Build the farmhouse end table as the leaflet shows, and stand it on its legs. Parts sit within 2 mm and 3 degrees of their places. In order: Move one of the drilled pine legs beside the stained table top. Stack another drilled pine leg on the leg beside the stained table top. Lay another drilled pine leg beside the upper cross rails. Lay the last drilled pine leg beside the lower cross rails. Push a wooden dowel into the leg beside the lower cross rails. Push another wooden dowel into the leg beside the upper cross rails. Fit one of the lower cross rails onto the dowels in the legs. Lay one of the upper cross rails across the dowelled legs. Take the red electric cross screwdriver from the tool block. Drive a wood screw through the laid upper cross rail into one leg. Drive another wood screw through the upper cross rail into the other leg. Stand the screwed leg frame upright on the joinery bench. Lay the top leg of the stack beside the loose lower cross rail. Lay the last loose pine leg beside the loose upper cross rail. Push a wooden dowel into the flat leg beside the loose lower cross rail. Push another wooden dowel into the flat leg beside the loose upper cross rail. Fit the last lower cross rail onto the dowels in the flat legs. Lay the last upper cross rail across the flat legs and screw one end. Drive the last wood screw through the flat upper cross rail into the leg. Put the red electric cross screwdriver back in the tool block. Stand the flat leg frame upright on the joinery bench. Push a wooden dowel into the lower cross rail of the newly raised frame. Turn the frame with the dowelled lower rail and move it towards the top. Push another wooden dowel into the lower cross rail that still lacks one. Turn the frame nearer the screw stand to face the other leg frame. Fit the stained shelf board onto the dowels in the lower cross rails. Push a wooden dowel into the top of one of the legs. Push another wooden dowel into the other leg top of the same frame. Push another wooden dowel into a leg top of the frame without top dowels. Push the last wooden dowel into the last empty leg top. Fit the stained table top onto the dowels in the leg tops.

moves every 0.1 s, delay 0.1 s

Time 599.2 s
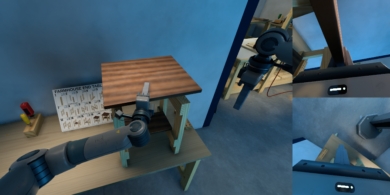C538 R596602366499600499424499435000e647551302 L501596392511494599501400494019e413614300 E484537

R491492581501522499500e454487559
R480491579502522499500e446488563
R473492575502521499500e441488561
R470492567502518499500
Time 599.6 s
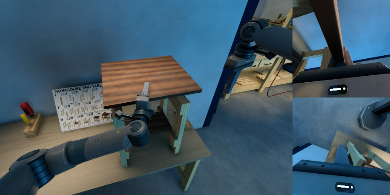C538 R594601391499600499411499454000e633547320 L501596391511494599501400494019e413614299 E484537

R471493556502516499500
R476493542502512499500
R483495528502509499500
R490496514
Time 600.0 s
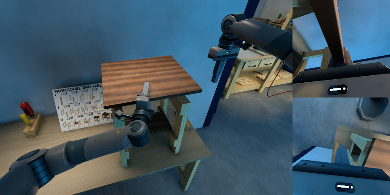C538 R586599409500600499405500470000e619545331 L501596391511494599501400494019e414614299 E484537

R495497505
hold
hold
R498498497500500500500
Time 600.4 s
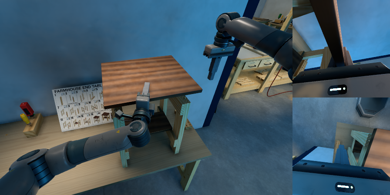C538 R584599412500600500404500473000e616545333 L501595391511494599501400494019e414614300 E484537

hold
hold
R499497497 L498494498
L498498498508499499500
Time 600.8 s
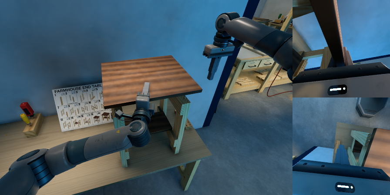C538 R584599412500600500404500473000e616545333 L501596391511494599501400494019e414614299 E484537

L498504498507499499500
L497510497505499499500
L497513497504499500500
L496515498505499500500
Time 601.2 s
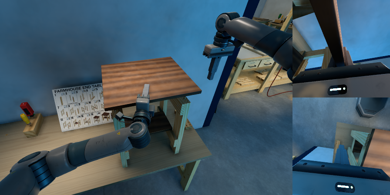C538 R584599412500600500404500473000e616544333 L501600391511496599500400496019e414616298 E484537

L496512498505499500500e502504497
L496508498e502502498
L497500498507499500500e502500500
L498495498e502502499
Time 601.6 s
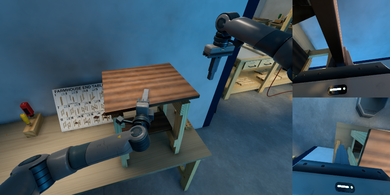C538 R584599412500600500404500473000e616545333 L501606391510500600500400500019e414617297 E484537

Le503503499
Le503503499
Le503503499
Le503503499
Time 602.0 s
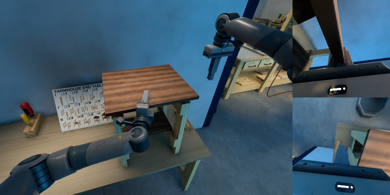C538 R584599412500600500404500473000e616545333 L501607391510500600500400500019e414617297 E484537

Le503503499
Le503503499
L498489498e503503499
L498488497e502502499
L497486497e501501500
L497486497e501501500
Le502502499
Le502502499
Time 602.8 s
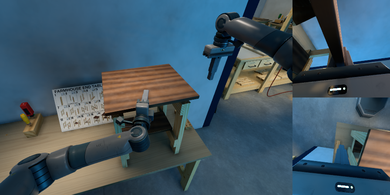C538 R584599412500600500404500473000e616545333 L500606391510500600500400500019e413616298 E484537

L498490498e503502499
Le503503498
Le503503498
Le503504498
Le503503499
Le503503499
L498492498e503504498
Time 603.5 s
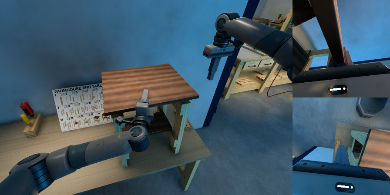C538 R584599412500600500404500473000e616545333 L500606391509500600500400500019e413617298 E484537

L499495498e503505497
L499500498e503507496
L500504498e503509495
L500505498508500500500e503509495
L499504499e503508495
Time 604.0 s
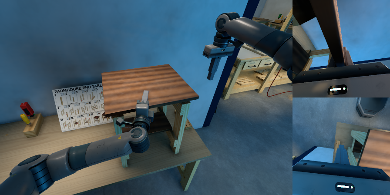C538 R584599412500600500404500473000e616545333 L500609391510499600500400499019e414618297 E484537

L499500499e503507496
Le503505497
Le503504498
Le503503498
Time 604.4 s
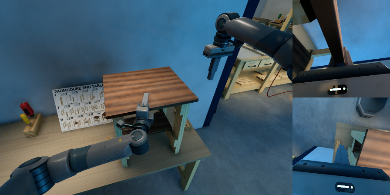C538 R584599412500600500404500473000e616545333 L500612391510500600500400500019e414619296 E484537

Le502503498
Le502503498
Le502503499
Le502503499
Le502503499
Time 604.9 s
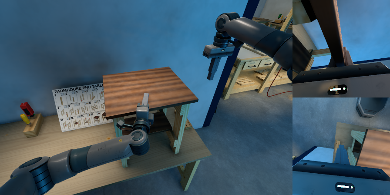C538 R584599412500600500404500473000e616545333 L501612391510500600500400500019e414619296 E484537

L498491497e502504498
L498493496509500499500e502505497
L498494496e502505496
L499495497e503505497
L499496497508500501500e503505497
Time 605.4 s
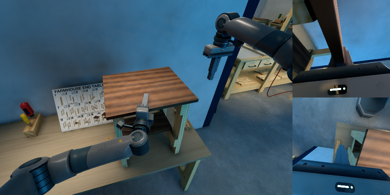C538 R584599412500600500404500473000e616544333 L501612391510499600499400499019e414620295 E484537

L498496497e503505497
L498496497e502505497
L498496496e503505497
Le502505497
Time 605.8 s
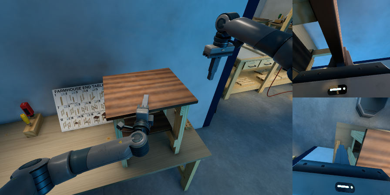C538 R584599412500600500404500473000e616545333 L501614391510500599500400500019e414620295 E484537

Le502505497
Le503505497
Le503505497
Le503505497
Le503505497
Le503505497
Le503505497
Le502505498
L498493496e502504498
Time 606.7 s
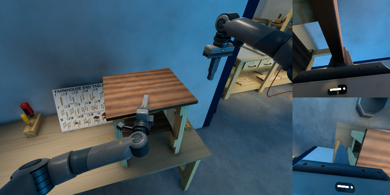C538 R584599412500600500404500473000e616545333 L500614391510499599500400499019e413620295 E484537

L498491496508500500527e501503499
L497492496500500500500e501502498
Le502503498
hold
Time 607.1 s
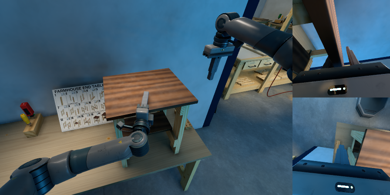C538 R584599412500600500404500473000e616545334 L500611391510498599500400498046e413620296 E484537

hold
L499502496
L499500489
L497500475
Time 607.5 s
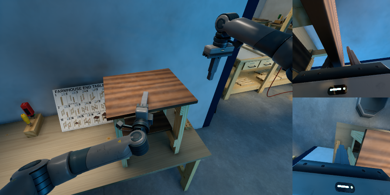C538 R584599413500600500404500473000e616545334 L500612391510500600500400500046e413621295 E484537

L496499462e492510489
L494499450e489513485
L494499442e489515483
L493499440e490517481
